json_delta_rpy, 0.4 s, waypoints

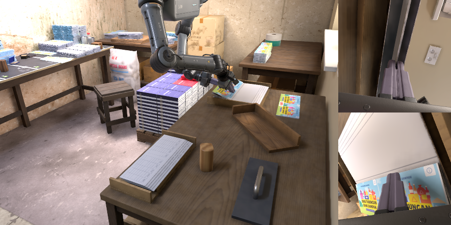R 327 92 71, 12 61 -78, -15 -77 -62, 0. L 205 193 59, 96 15 -22, 21 4 98, 1. Base. Camera 905 -1260 619, -55 72 -43, 80 60 -3

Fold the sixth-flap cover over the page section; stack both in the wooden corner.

{"right": {"position": {"x": -4.0, "y": -14.9, "z": 30.6}, "grip": 0.23}, "left": {"position": {"x": -0.1, "y": 0.3, "z": 8.0}, "rotation": {"roll": 0.3, "pitch": -0.7, "yaw": 0.0}, "grip": 0.00}, "base": {"forward": 0.0, "left": -0.5, "turn_left": 0.0}}
